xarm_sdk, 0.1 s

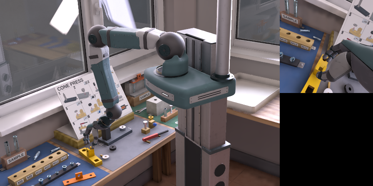R 311 -353 90, 33 5 -94, 13 -99 0, 42, tips 15 18 124, 24 75 125, 6 75 125. Base. Camera 882 1265 1070, -43 -81 -39, -87 49 -5
arm.set_servo_cartesian([310.9, -353.0, 89.9, -179.9, -19.5, 7.5])
arm.set_gripper_position(371)
arm.move_thumb(14.9, 18.3, 124.4)
arm.move_index(23.7, 75.2, 125.4)
arm.move_middle(6.2, 75.3, 124.9)
base.move(0.0, 0.0, 0.0)

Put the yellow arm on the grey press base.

arm.set_servo_cartesian([310.9, -353.1, 76.8, -179.8, -19.5, 7.5])
arm.move_thumb(15.0, 19.0, 124.4)
arm.move_index(23.5, 75.7, 125.1)
arm.move_middle(6.3, 75.4, 124.7)
base.move(0.1, 0.0, 0.0)
